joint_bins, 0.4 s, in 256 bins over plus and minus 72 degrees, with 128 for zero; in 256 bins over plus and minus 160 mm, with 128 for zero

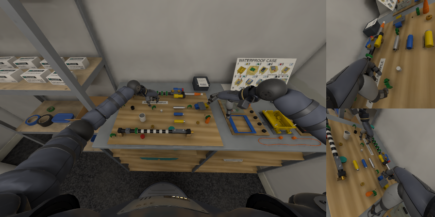R joints 38 71 -35 120 75 -64 6, 481 -283 202, 0 0 -100, 83 56 0, 96, tips 15 -12 123, 21 106 124, 4 106 125, -13 107 122, -28 104 102. L joints 54 20 -54 69 61 -59 -16, 647 65 64, 0 0 -100, -64 77 0, 25, tips 15 -19 124, 15 -74 125, 6 -43 74, -10 -40 66, -22 -39 59. Torso joints 784. Base. Head 0 50. Camera 127 -1 631, 64 0 -77, 0 -100 0

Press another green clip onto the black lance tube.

128 128 128 128 128 128 128 255 128 128 128 128 128 128 128 128 128 128 128 128 128 128 128 126 127 128 125 128 131 126 66 128 128 128 128 128 128 128 128 128 128 128 128 128 128 128 128 128 128 128 128 128
